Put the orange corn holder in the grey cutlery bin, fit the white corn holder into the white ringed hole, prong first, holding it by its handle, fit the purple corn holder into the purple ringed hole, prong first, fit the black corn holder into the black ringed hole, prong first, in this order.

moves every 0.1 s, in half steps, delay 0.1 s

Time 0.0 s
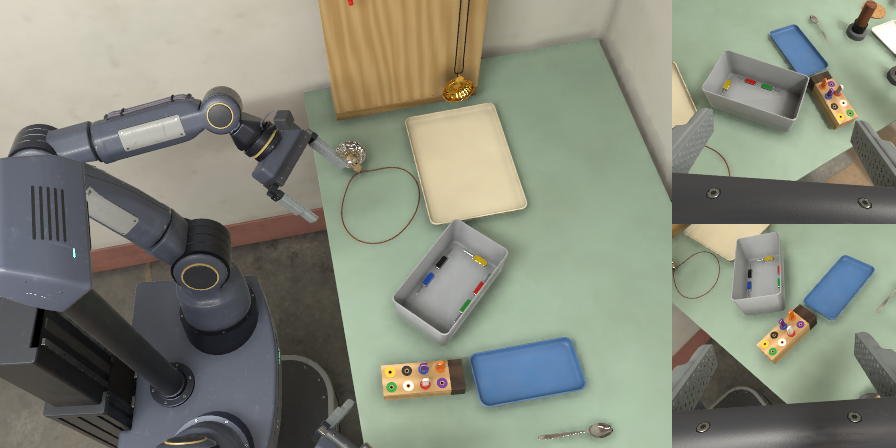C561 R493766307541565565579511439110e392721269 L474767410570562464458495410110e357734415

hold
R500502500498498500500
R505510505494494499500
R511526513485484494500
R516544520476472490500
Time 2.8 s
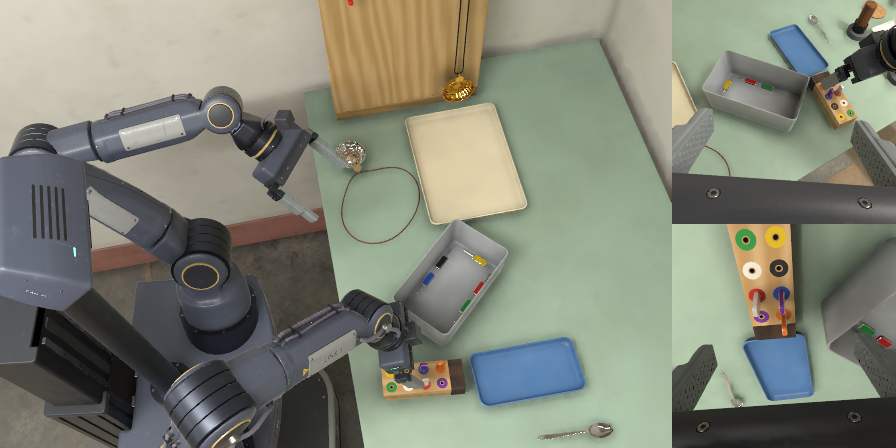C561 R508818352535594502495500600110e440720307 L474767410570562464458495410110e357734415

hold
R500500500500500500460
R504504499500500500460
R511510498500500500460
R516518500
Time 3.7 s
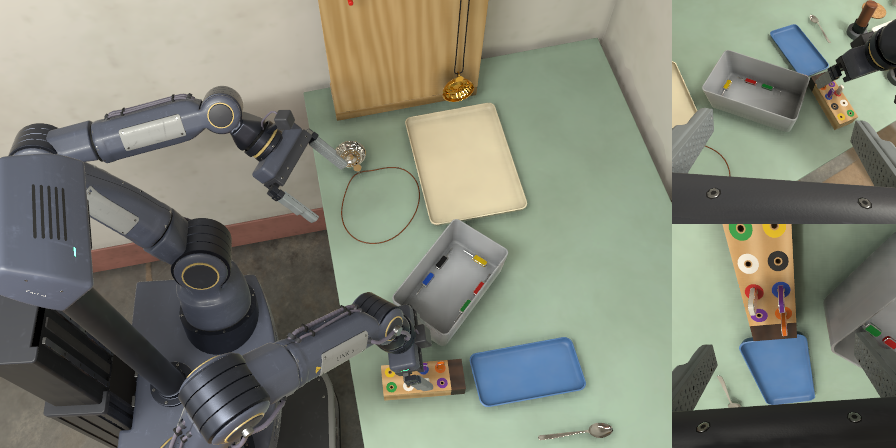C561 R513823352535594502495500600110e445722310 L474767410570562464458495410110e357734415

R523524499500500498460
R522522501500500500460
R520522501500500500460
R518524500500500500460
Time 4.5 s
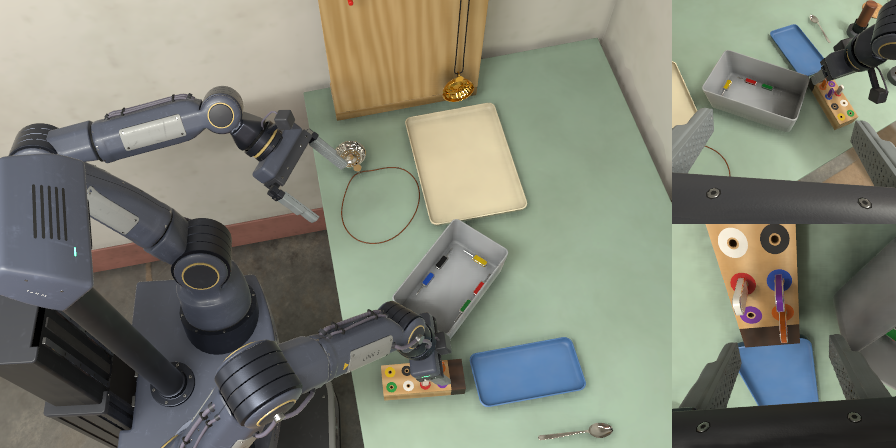C561 R522835352535594502495500600070e454728316 L474767410570562464458495410110e357734415

R498528498500500500460
R498522500500500500474
R498514500
R498508500
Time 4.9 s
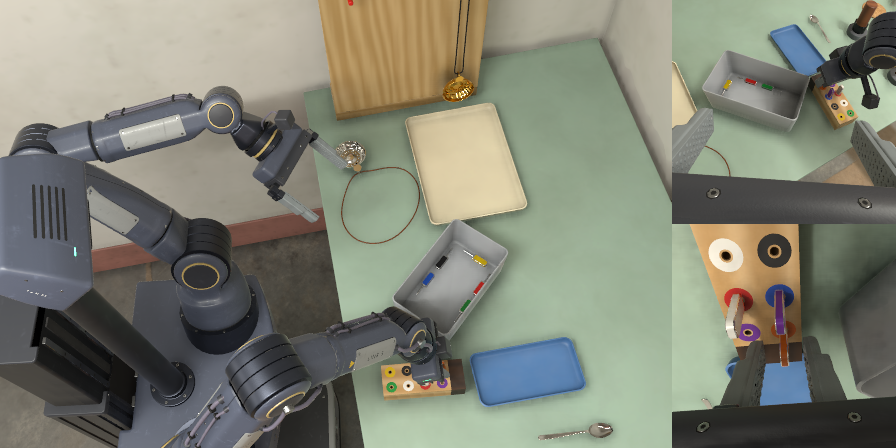C561 R522841352535594501495500600030e457730319 L474767410570562464458495410110e357734415

hold
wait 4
R498498498500500500482
hold
hold
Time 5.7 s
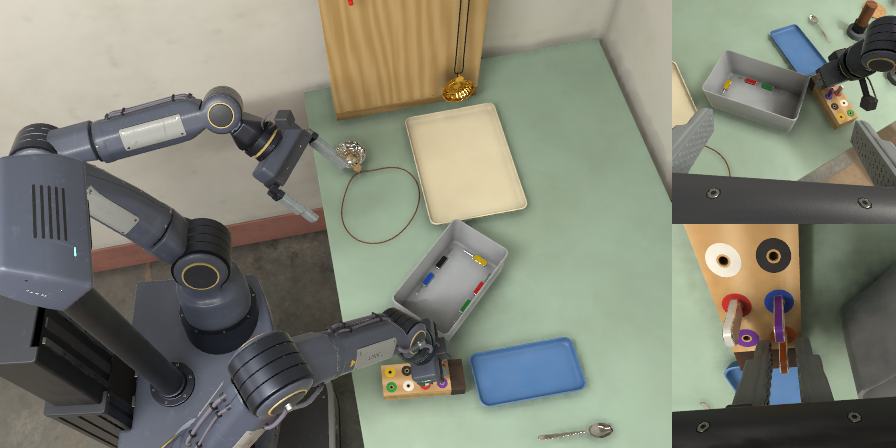C561 R522842352535594501495500600018e457731319 L474767410570562464458495410110e357734415

hold
hold
hold
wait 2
R498488500
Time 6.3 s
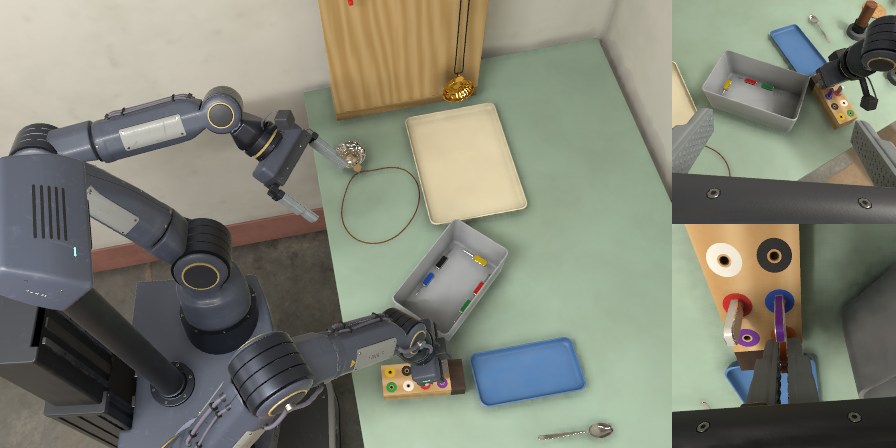C561 R522842352535594501495500600005e457731319 L474767410570562464458495410110e357734415

R498478500
R500464500
R498452498
R498426498
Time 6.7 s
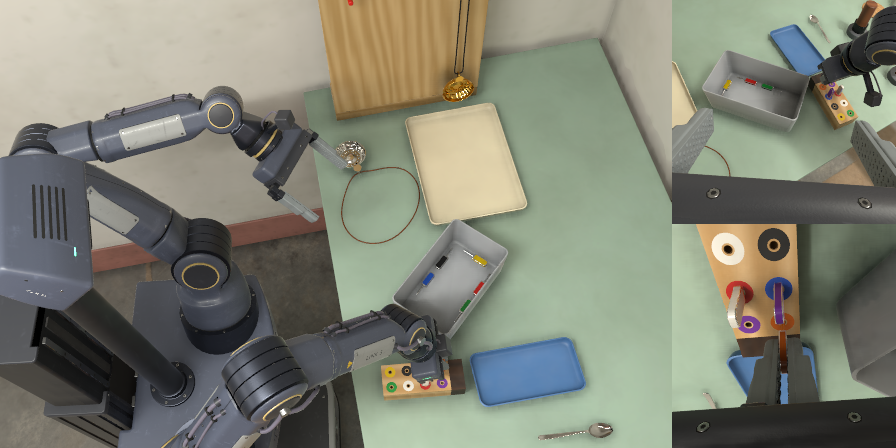C561 R522836352535594501495500600005e455729317 L474767410570562464458495410110e357734415

R499412506502500502500
R496422536500500510500
R493450566497500520500
R492478590498500526500
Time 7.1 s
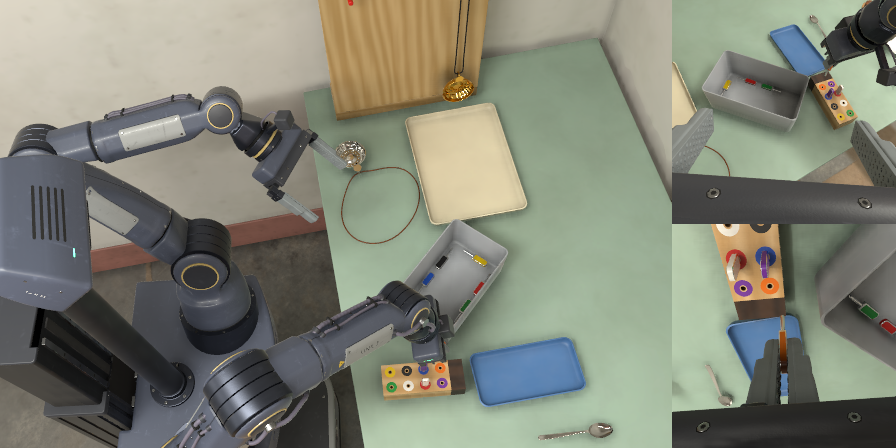C561 R521820357530595501495500600005e451725312 L474767410570562464458495410110e357734415

R491494601500500529500
R490502604499500531500
R490504598500500529500
R491514574501500521500
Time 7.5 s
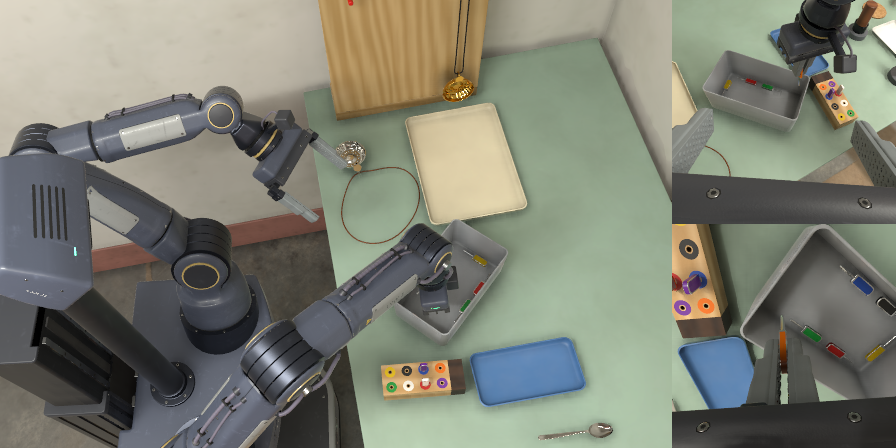C561 R520819379508600500495501600005e460735325 L474767410570562464458495410110e357734415

R494522544501500513500
R496514518
hold
R498498498
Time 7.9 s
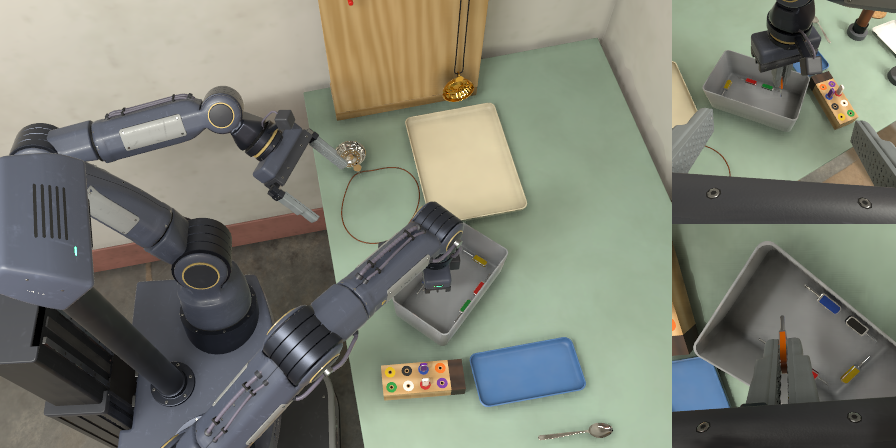C561 R519822388500600500495500600005e466745333 L475767410570562464458495410110e357734415

hold
R500502498500500500509
R500516498
R499534496
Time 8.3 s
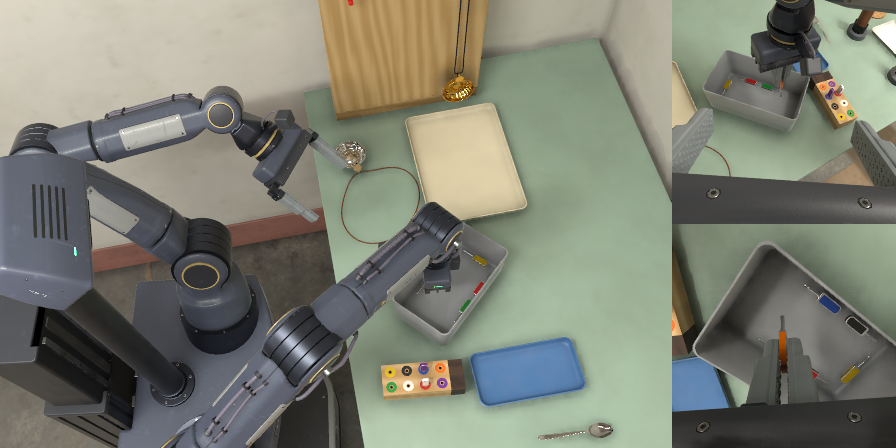C561 R519823388500600500495500600005e466745333 L474767410570562464458495410110e357734415

R499556494
R501570496
R501568496
R501558496
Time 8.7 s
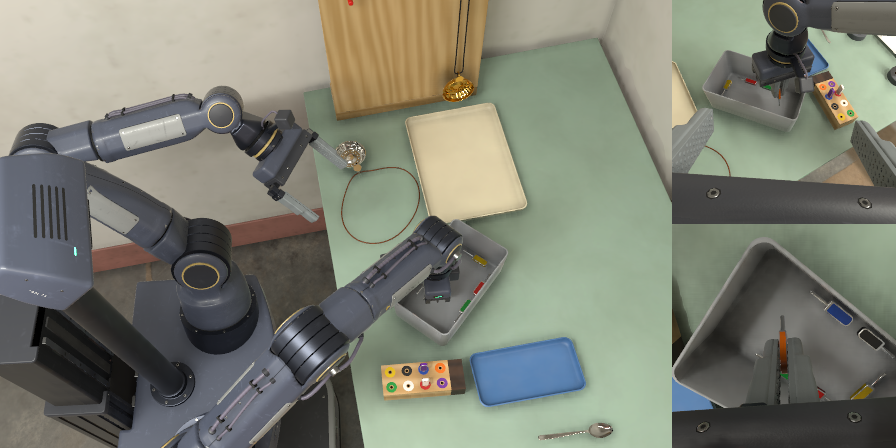C561 R519836388500600500495500600006e468748335 L474767410570562464458495410110e357734415

R498544498
R500534498500500498500
R509522498500500492500
R516516500501500486500
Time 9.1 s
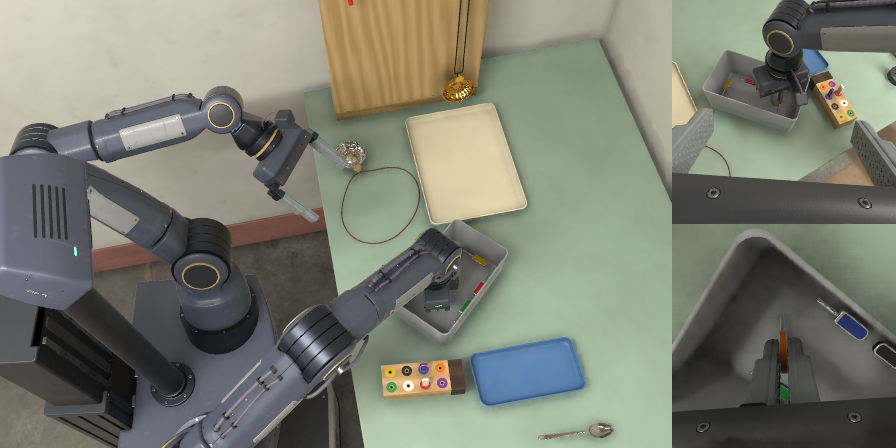C561 R520845387501600500495500600006e470752336 L475767410570562464458495410110e357734415

R520514501502500484509
R521518499502500484500
R515518499501500486500
R513516499501500486500
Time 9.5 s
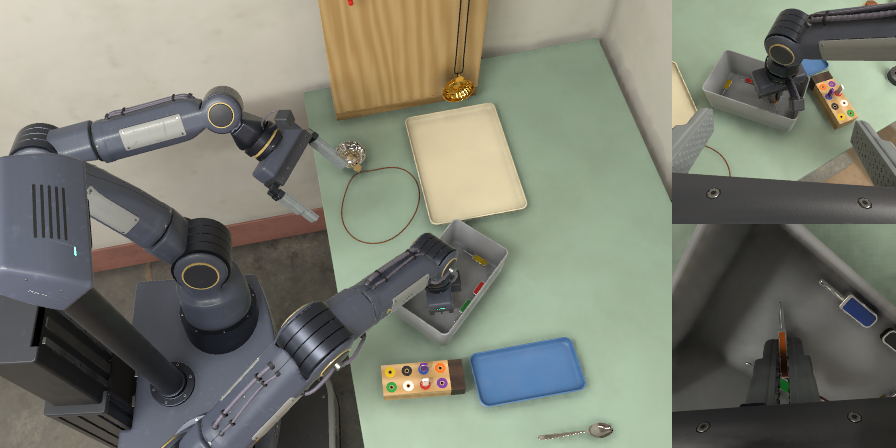C561 R524849388512599501495500600006e469753338 L474767410570562464458495410110e357734415

R511514498501500486500
R506512499500500490500
R502506498499498494500
hold
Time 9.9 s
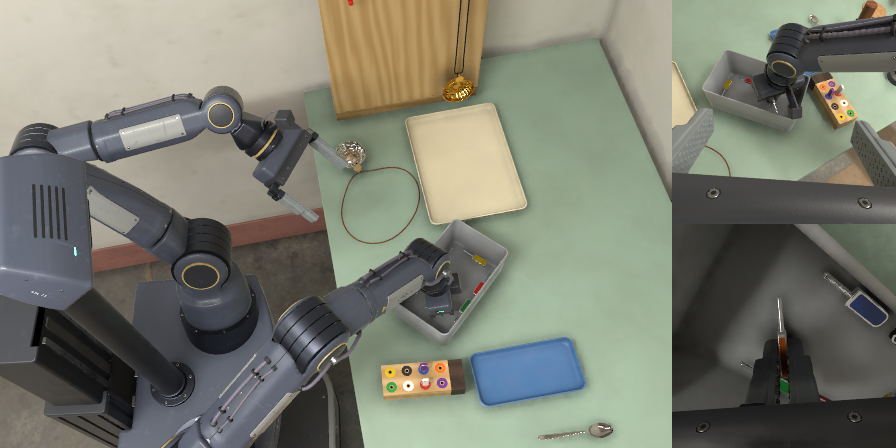C561 R527852388520598501495500600006e468753340 L474767410570562464458495410110e357734415

R498498498
hold
R498498500500502500512
hold
hold
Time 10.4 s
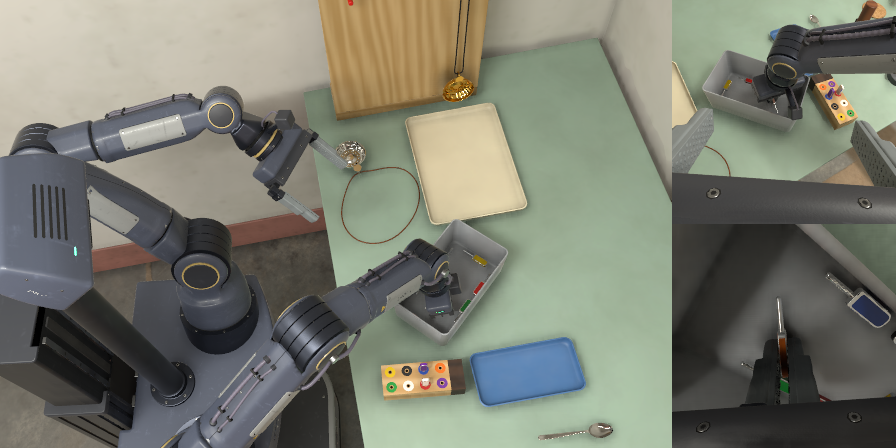C561 R527852388521598501495500600006e468753341 L474767410570562464458495410110e357734415

hold
hold
hold
R498476498
R498452498
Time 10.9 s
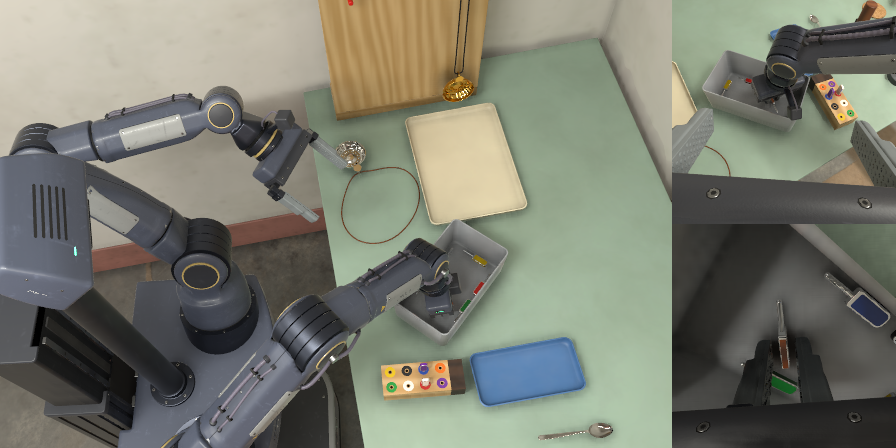C561 R527852388521598501495500600018e468753341 L474767410570562464458495410110e357734415

R498426500
R498410498
R496402489
R491410475500500498500
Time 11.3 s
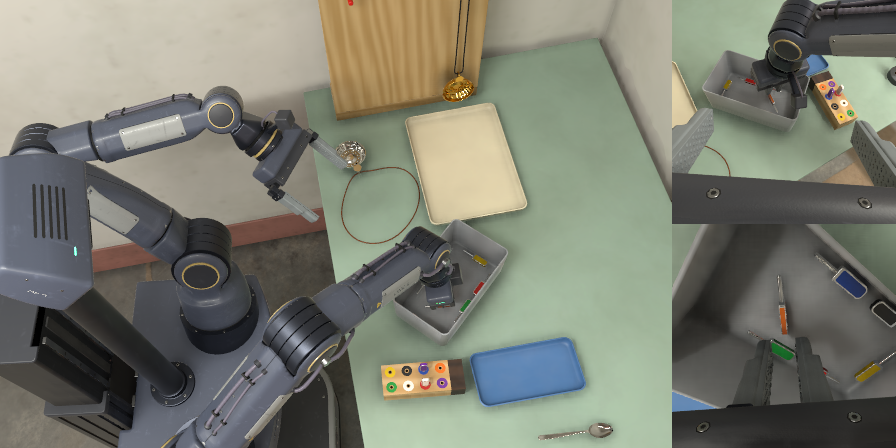C561 R527838388521598501495500600018e464746337 L474767410570562464458495410110e357734415

R483440447501500494500
R477468421500500492500
R472486407500500492500
R471494405500500492500
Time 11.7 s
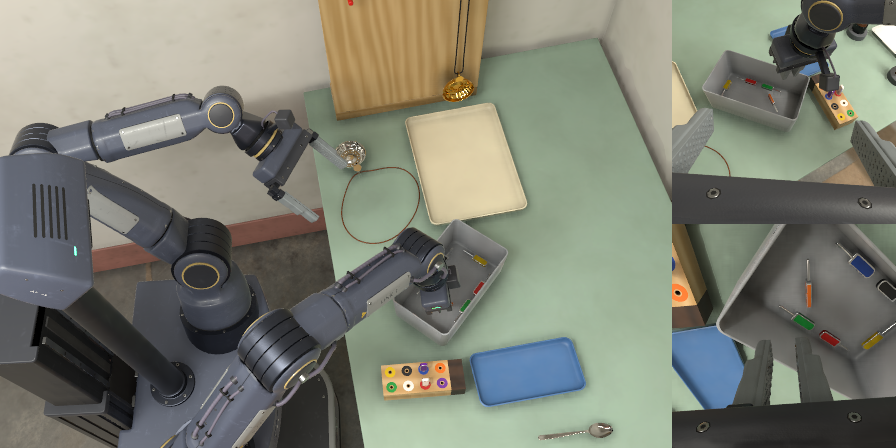C561 R524824377524597501495500600018e458735327 L474767410570562464458495410110e357734415

R473498403500500492500
R473500405500500492500
R473508412499500494500
R474518416499500494500
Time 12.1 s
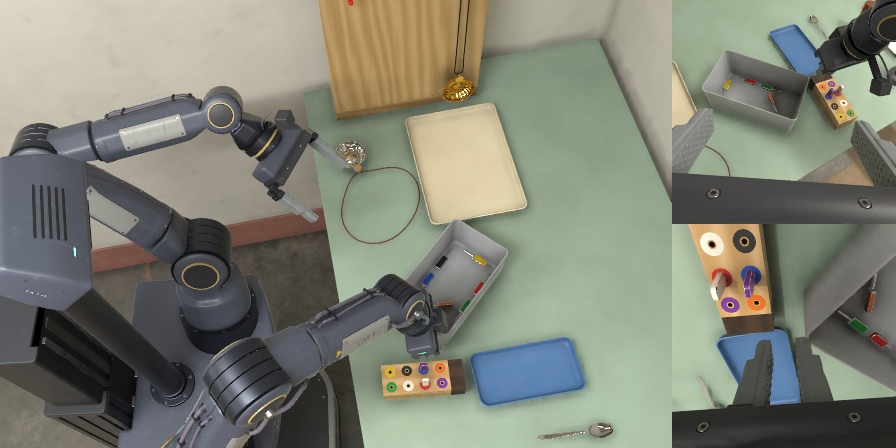C561 R518824357531595502495500600018e449725314 L474767410570562464458495410110e357734415

R482528443
R492532473
R498522491
hold
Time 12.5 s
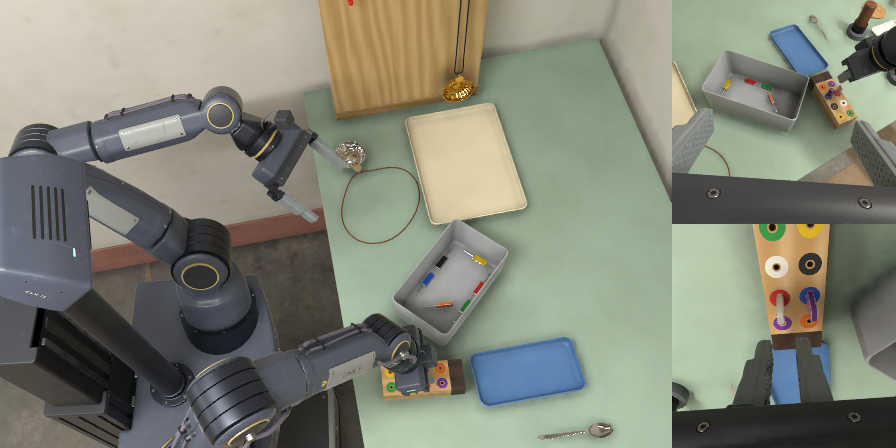C561 R514829345533594502495500600018e447723309 L474767410570562464458495410110e357734415

hold
R498498500
hold
R498504500
R498510498
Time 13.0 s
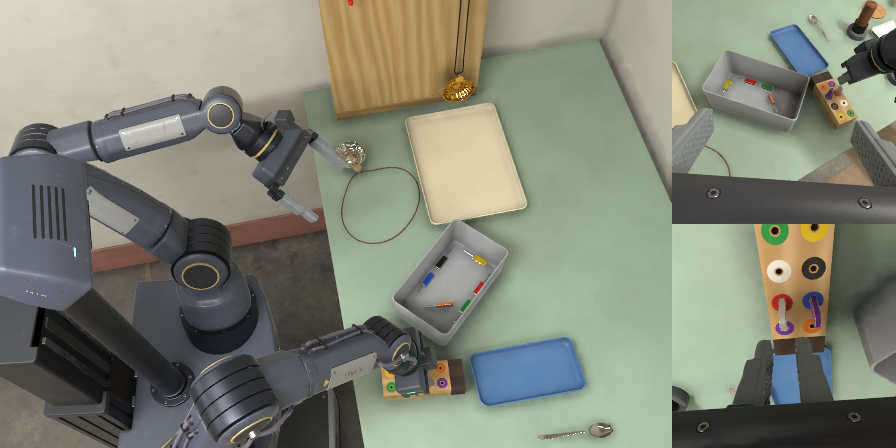C561 R514831344533594501495500600018e447723309 L474767410570562464458495410110e357734415

R498518498
R498524498
R498524500
R498524500
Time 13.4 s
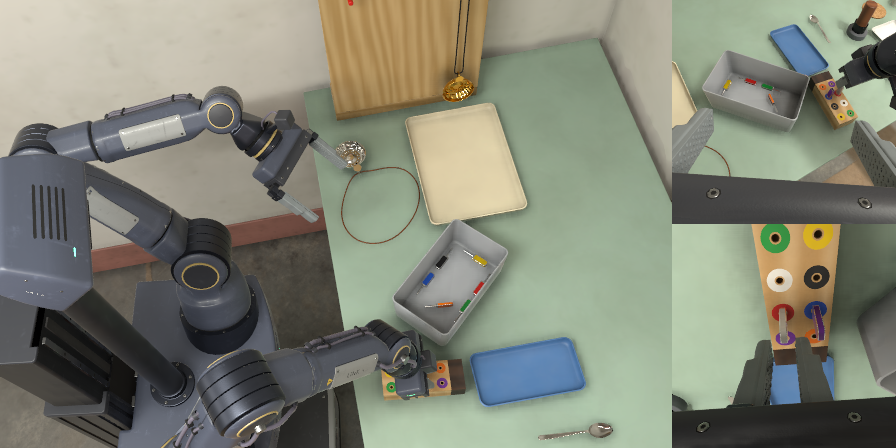C561 R514835344533594501495500600018e449724311 L474767410570562464458495410110e357734415

R498524500
R500522498
R500518498
R498514500
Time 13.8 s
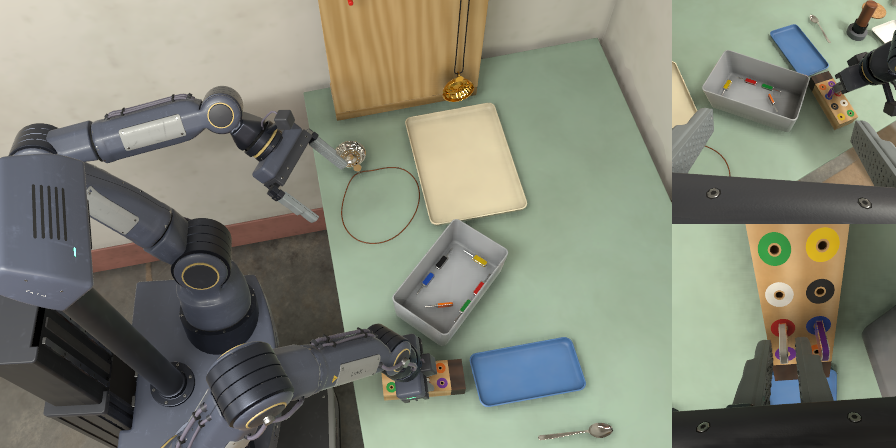C561 R514840344533594501495500600018e451726314 L474767410570562464458495410110e357734415

R498506500
hold
hold
R498498500502500500482
hold
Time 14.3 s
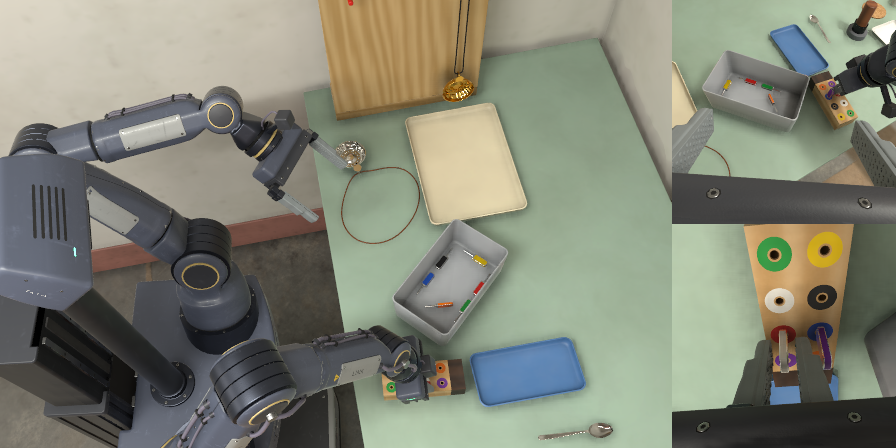C561 R514842344533594501495500600018e452727316 L474767410570562464458495410110e357734415

hold
R498500498
hold
hold
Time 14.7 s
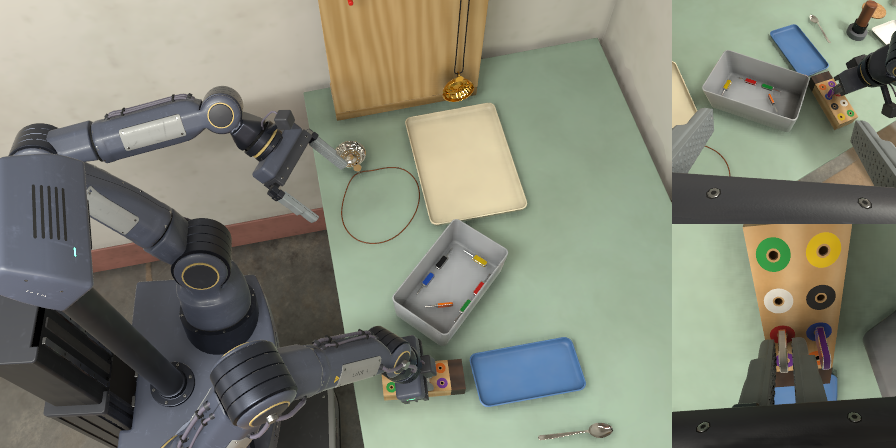C561 R514842344533594502495500600006e452727315 L474767410570562464458495410110e357734415

hold
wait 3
R498490498e498498491
R498480498e493494486
R500470500e488490483
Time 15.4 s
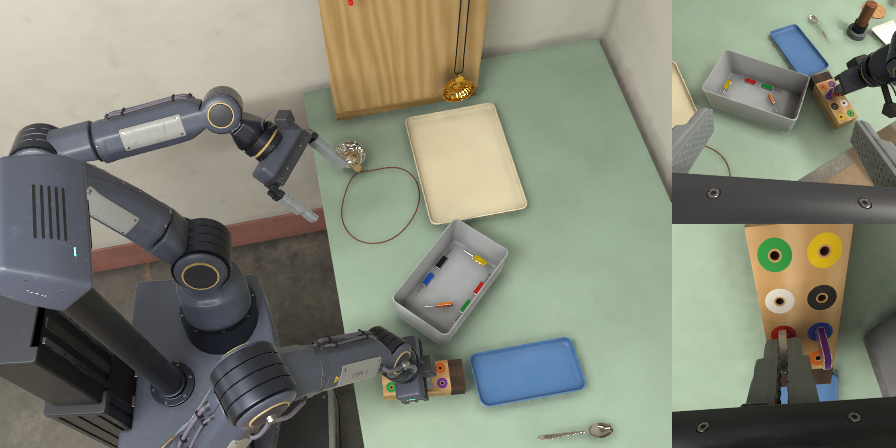C561 R514841344533594502495500600005e452726314 L474767410570562464458495410110e357734415

R498466500e486488482
R494462499e482486479
R486466499e478486481
R467478499e472486487
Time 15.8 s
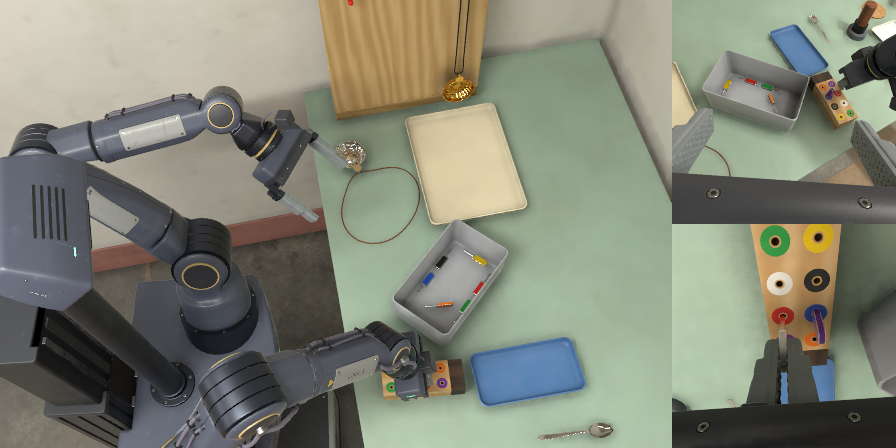C561 R514834344533594502495500600005e449724310 L474767410570562464458495410110e357734415

R453494497e470486495
R462508497e481492504
R484514498e498500510
Re503502507
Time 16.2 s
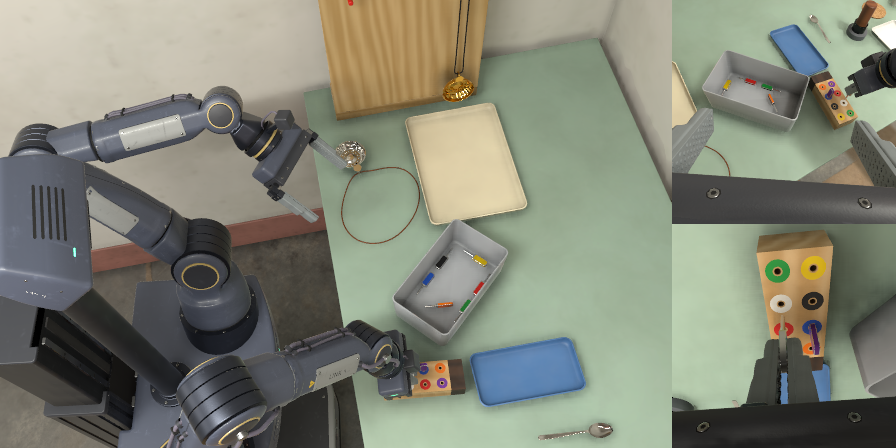C561 R506832344533594502495499600005e443721309 L474767410570562464458495410110e357734415

hold
hold
R498502498
R498506498
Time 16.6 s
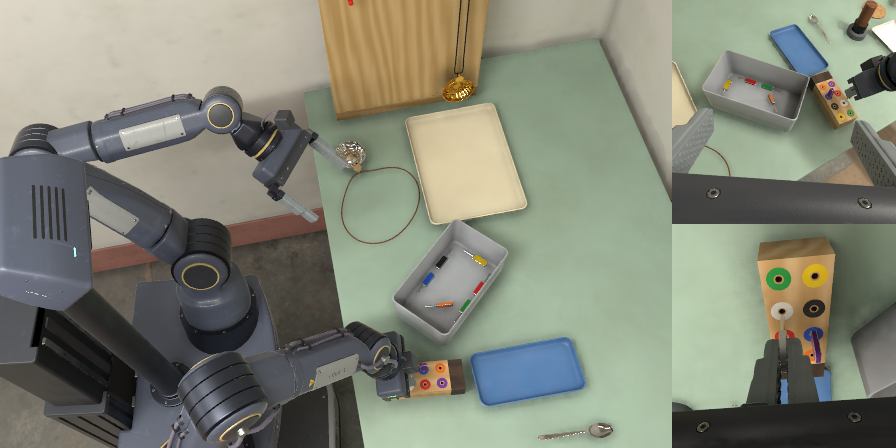C561 R506834344533594502495500600005e444721310 L474767410570562464458495410110e357734415

R498510498
R500510500
R500514500
R498516500
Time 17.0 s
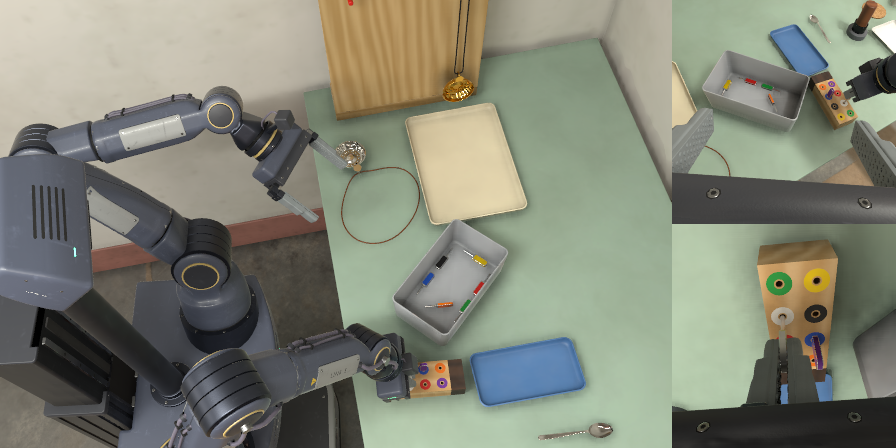C561 R506836344533594502495500600005e444722311 L474767410570562464458495410110e357734415

R498518498
R498520498
R498520500
R498516500
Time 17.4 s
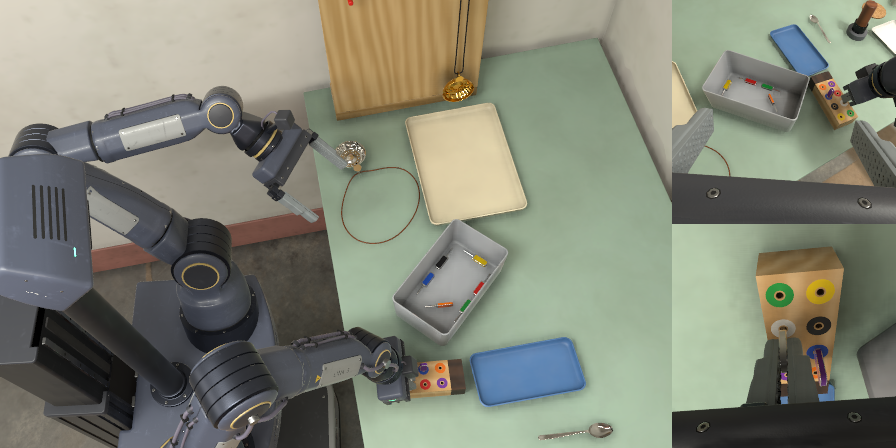C561 R506840344533594502495500600005e446724314 L474767410570562464458495410110e357734415

R498510500
hold
hold
R498504498500500500513
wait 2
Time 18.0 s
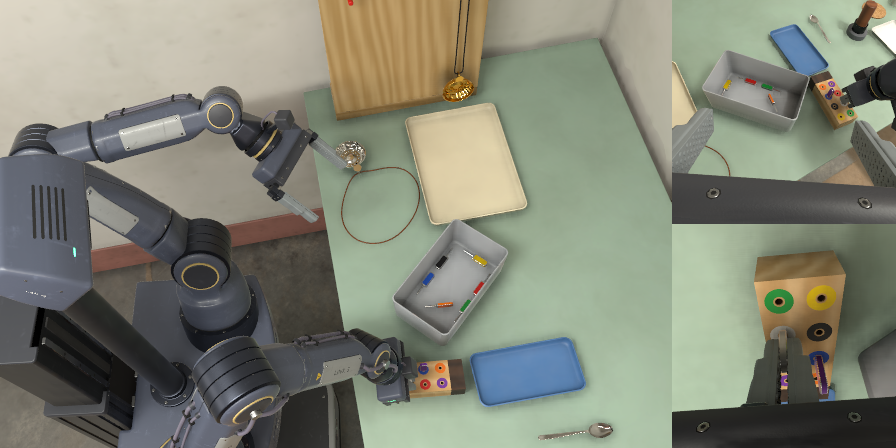C561 R506842344534594502495500600005e447724316 L474767410570562464458495410110e357734415

hold
hold
hold
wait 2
R500484500
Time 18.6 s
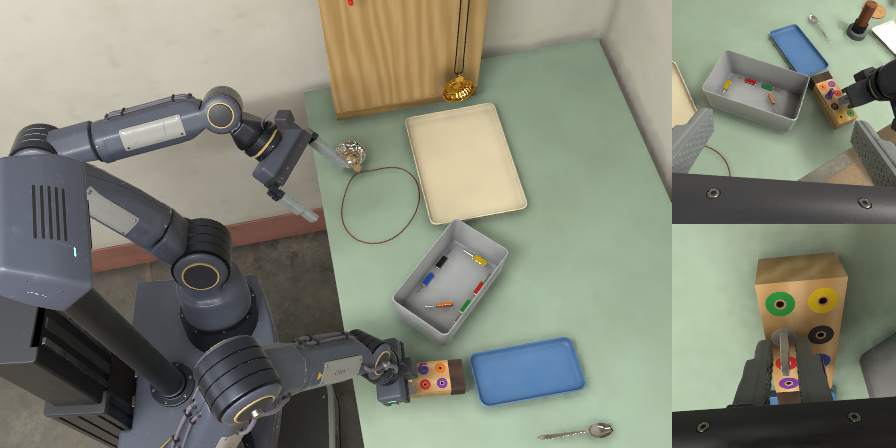C561 R506842344533594502495500600018e447724316 L474767410570562464458495410110e357734415

R500468500
R500454500
R505448505
R520466521
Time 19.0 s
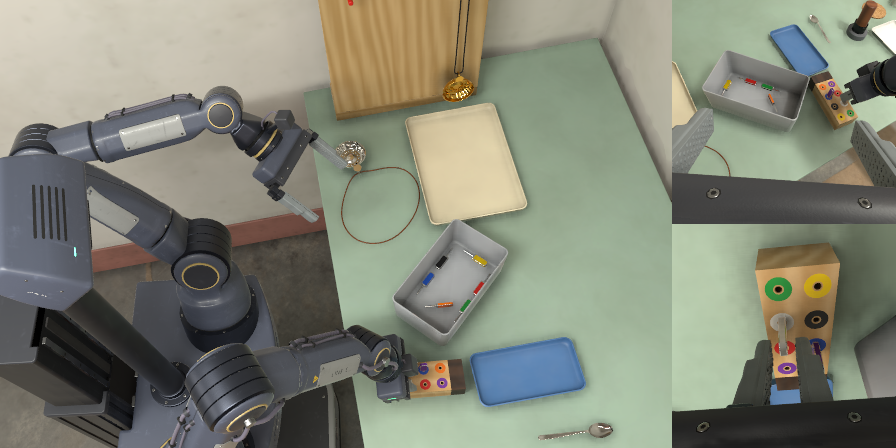C561 R506836344533594502495500600018e445722312 L474767410570562464458495410110e357734415

R535486535500502498500
R534500532
R523502524
R512502511
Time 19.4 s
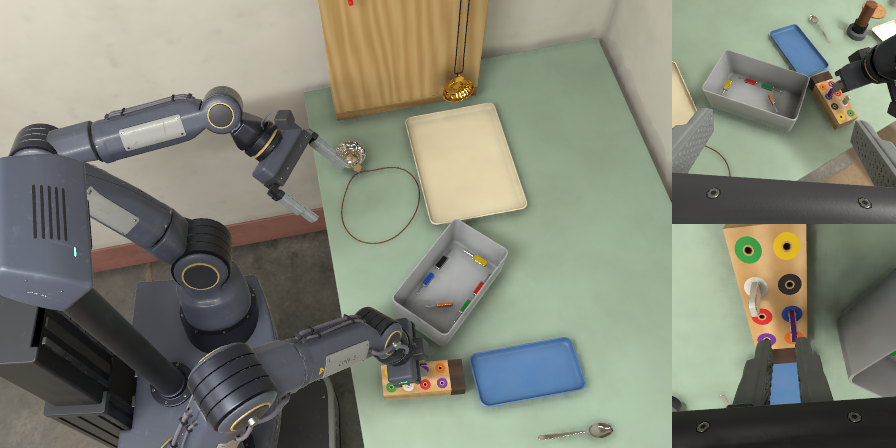C561 R512832350534594502496500600018e447724314 L474767410570562464458495410110e357734415

R503500503
hold
hold
R498504500
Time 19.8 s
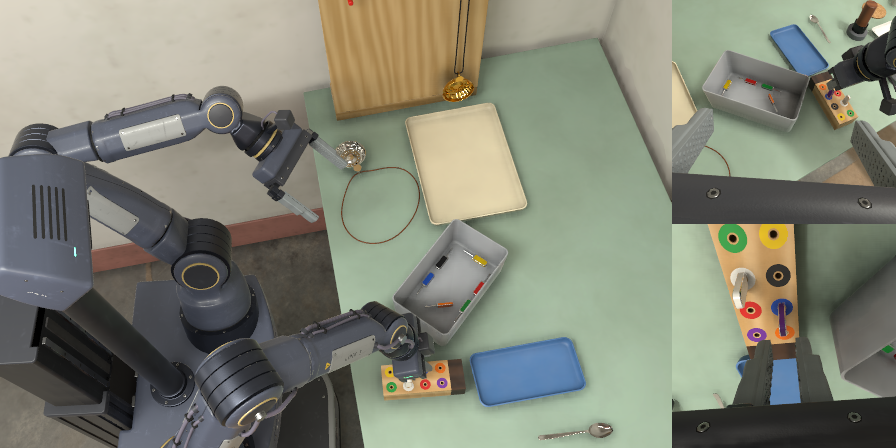C561 R514832352534594502496500600018e448724315 L474767410570562464458495410110e357734415

R498512498
R498520498
R498526498
R498528500
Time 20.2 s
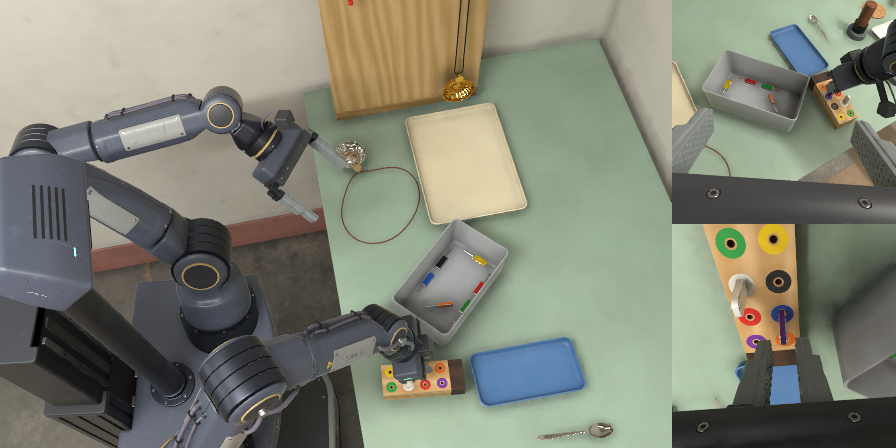C561 R514836352534594502496499600018e449725316 L474767410570562464458495410110e357734415

R498526498
R500522498
R500516498498500500500
R498506500
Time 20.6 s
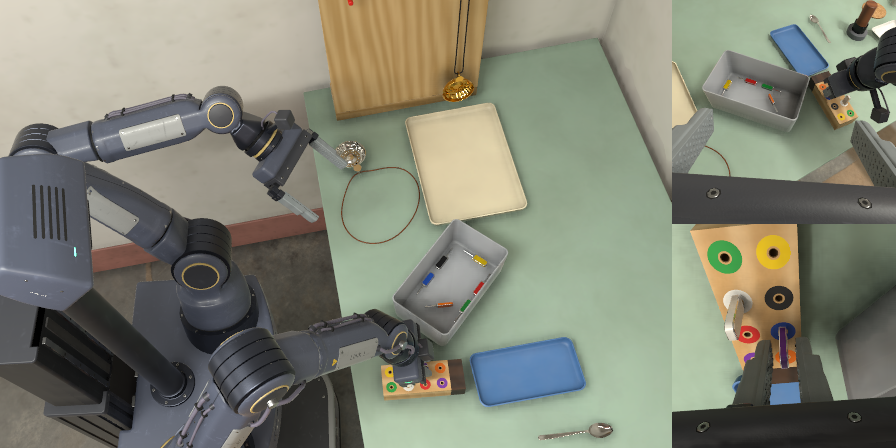C561 R514841352534594502496500600018e451728320 L474767410570562464458495410110e357734415

R498502500
hold
hold
R498498498502500500482
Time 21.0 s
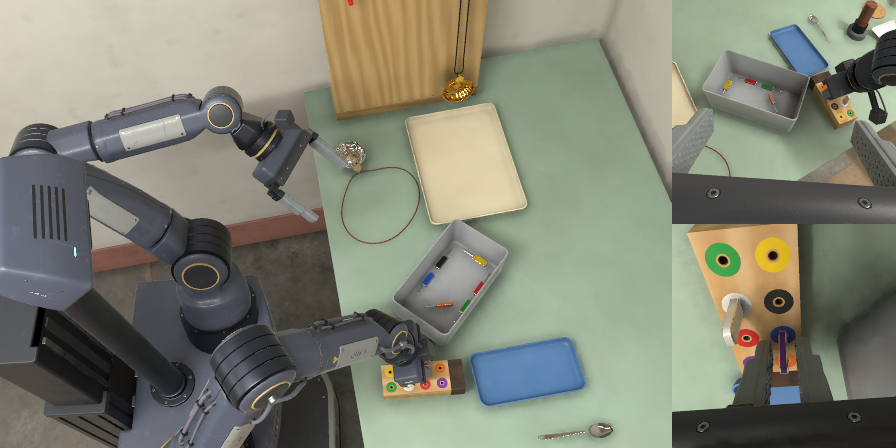C561 R514842352534594501496501600018e452728321 L474767410570562464458495410110e357734415

hold
R498498500500500500500
hold
hold
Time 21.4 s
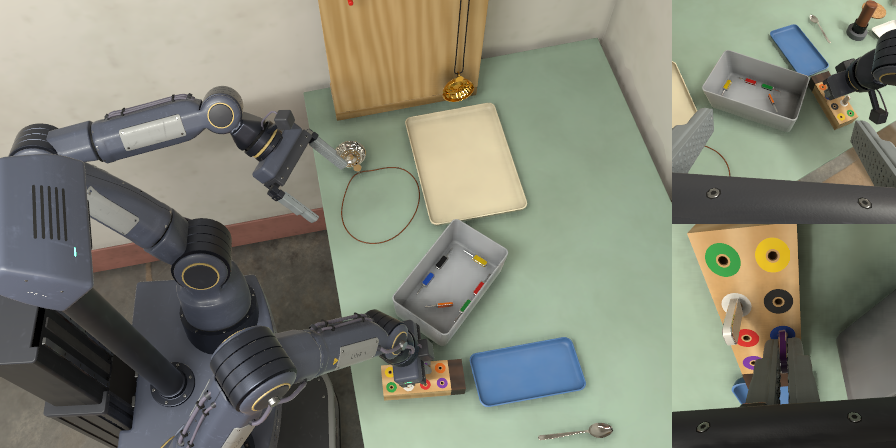C561 R514842352534594502496500600005e452728320 L474767410570562464458495410110e357734415

hold
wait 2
R498492498
R498482498
R498474498
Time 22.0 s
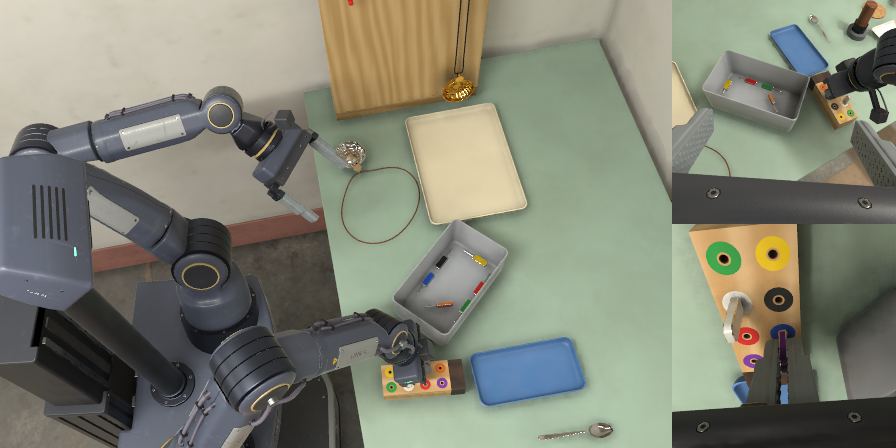C561 R514841352534594501496500600005e451728320 L474767410570562464458495410110e357734415

R498468500
R500464498
R503466497
R516476485
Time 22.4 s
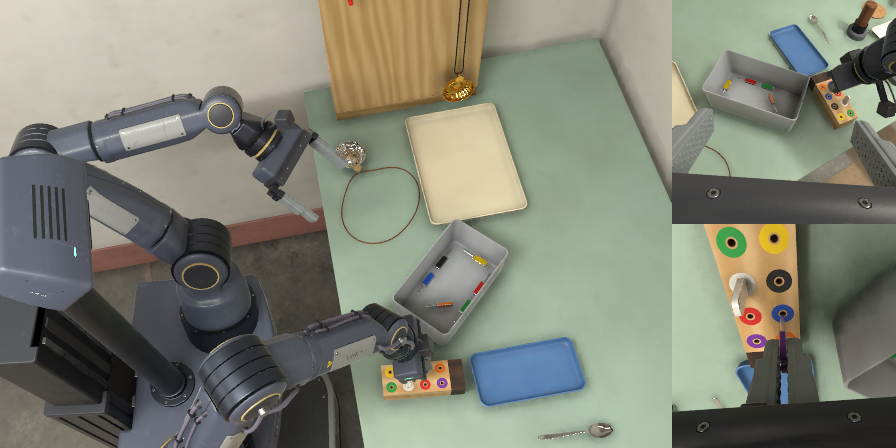C561 R514834352534594501495500600005e449725317 L474767410570562464458495410110e357734415

R529488474
R536496467
R534502469
R521508480
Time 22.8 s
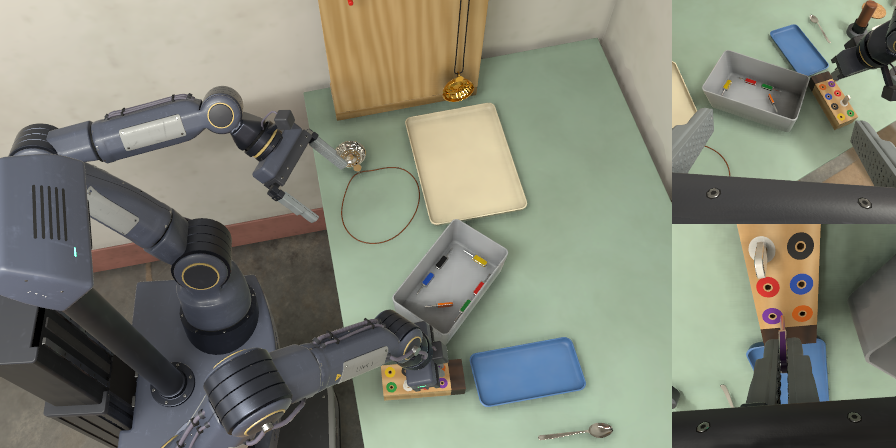C561 R520832346534594502496500600005e451725312 L474767410570562464458495410110e357734415

R508512492
hold
hold
hold
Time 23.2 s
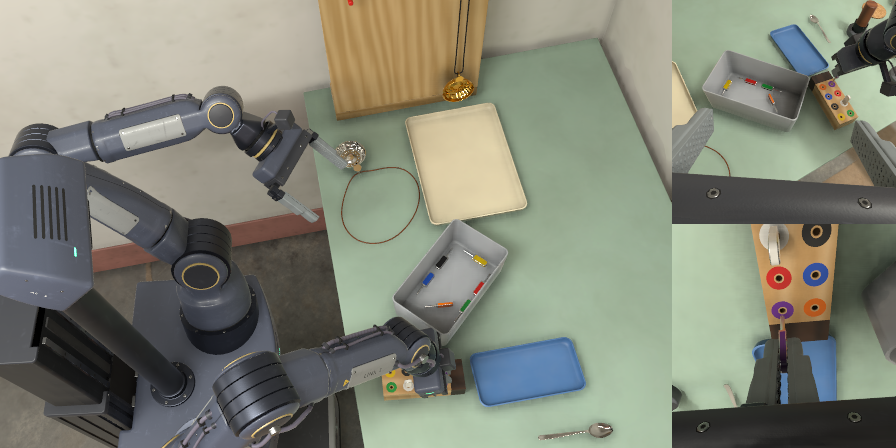C561 R522834345534594501496500600005e453727311 L474767410570562464458495410110e357734415

R498502500
R498506500
R498508500
R498510500
R498514500
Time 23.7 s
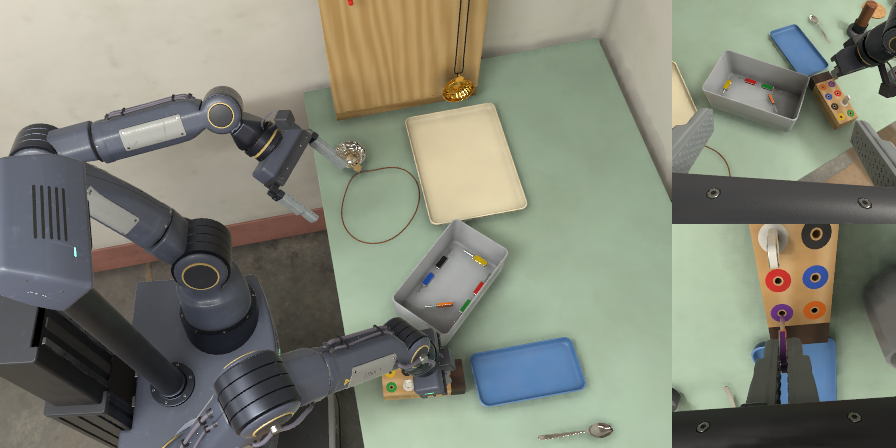C561 R522835345534594501496500600005e454727312 L474767410570562464458495410110e357734415

R498516498
R498518500
R498520498
R498520500
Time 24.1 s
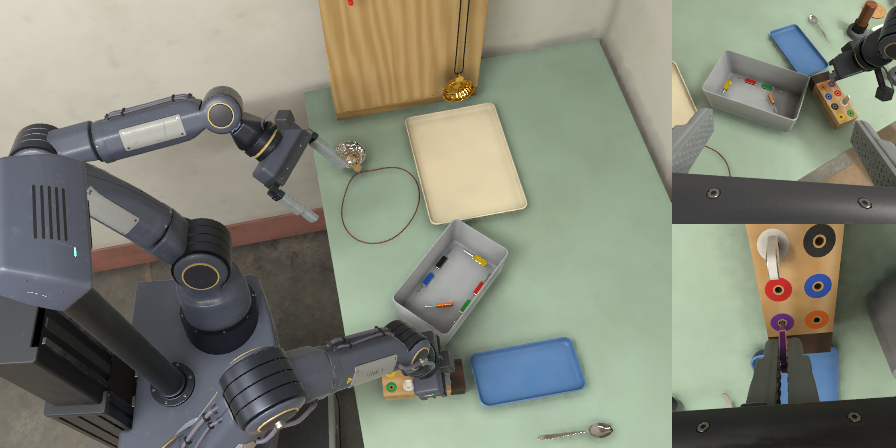C561 R522838345534594501496500600005e455728314 L474767410570562464458495410110e357734415

R498516500
R498510500
hold
hold
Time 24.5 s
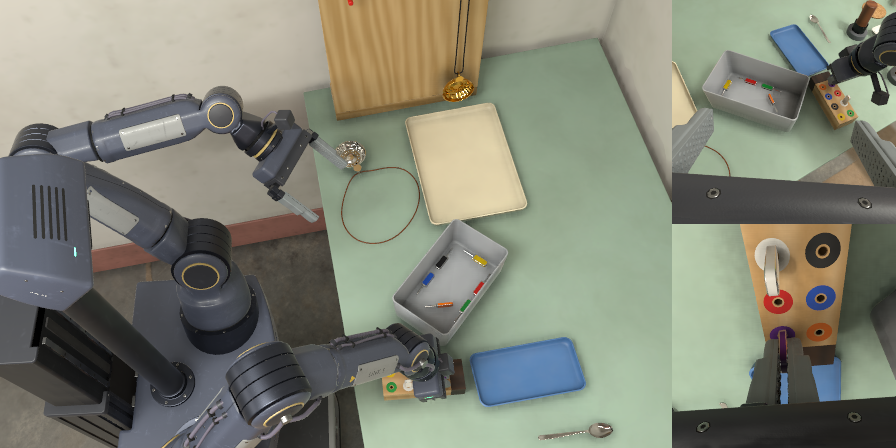C561 R522842345534594501496500600005e457730316 L474767410570562464458495410110e357734415

R498502498500500500513
hold
hold
hold
hold
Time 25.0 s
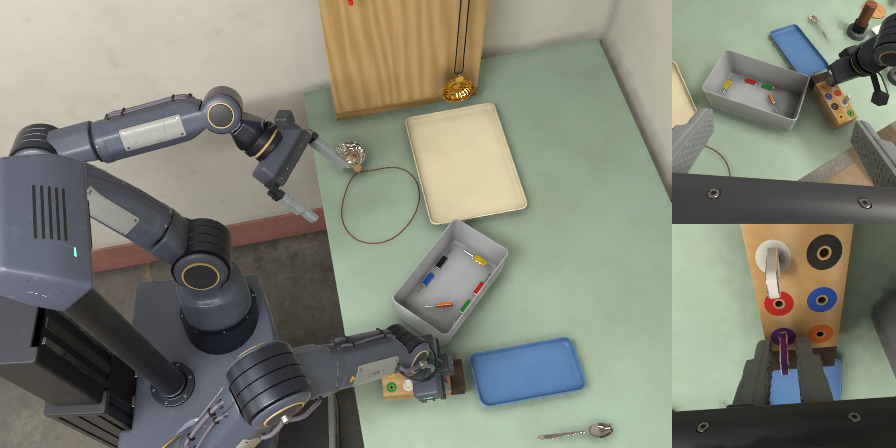C561 R522842345534594501496500600018e457730316 L474767410570562464458495410110e357734415

R498498500
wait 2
R498484500e497494485 L513516497505504505460
R498466500 L531534497512510511460
R500450498 L548552497517514516460
R499438504504500501500 L560566497520518519460
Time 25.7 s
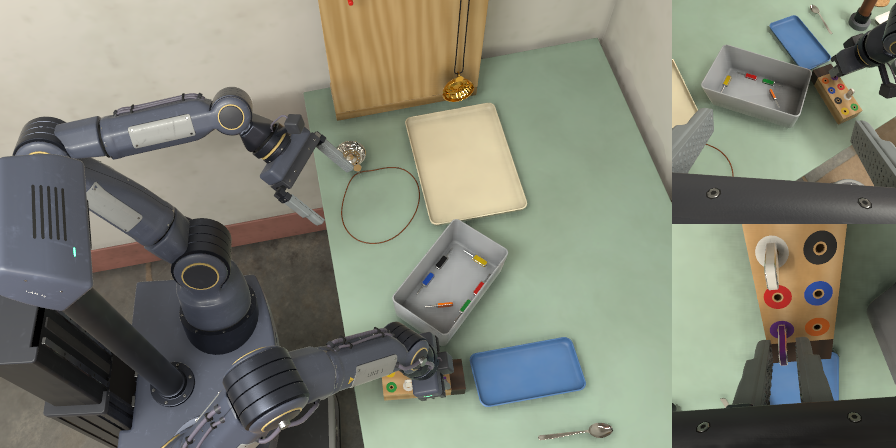C561 R522839345534594501496500600018e456728313 L478771410566566464454497411105e362731417

R494428517513500499500 L566572497522520521460
R491422531523500497500 L567572495523520524460
R486424542531498497500 L564570496524518522463
R484424550535498498500 L564570498522518521500
